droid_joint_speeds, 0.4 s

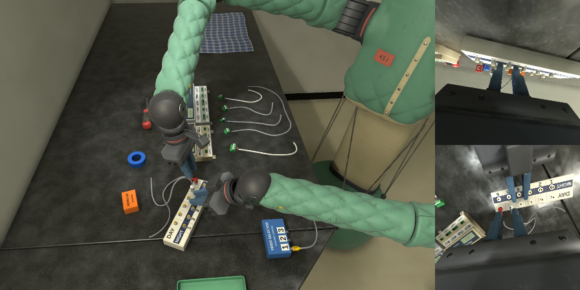R joints 111 33 -124 79 -54 71 -83, 910 -206 116, -10 20 -97, 90 44 0, 20. L joints 77 21 -85 83 81 -37 -4, 928 -165 43, 35 -71 -62, 90 44 0, 19. Torso joints 614. Camera 1230 228 765, -49 -50 -71, -72 69 1

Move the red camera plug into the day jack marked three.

[-0.06, 0.09, -0.02, 0.14, -0.09, -0.11, 0.04, 0.82, 0.00, 0.00, 0.00, -0.01, 0.01, 0.00, -0.01, 0.82, 0.001]
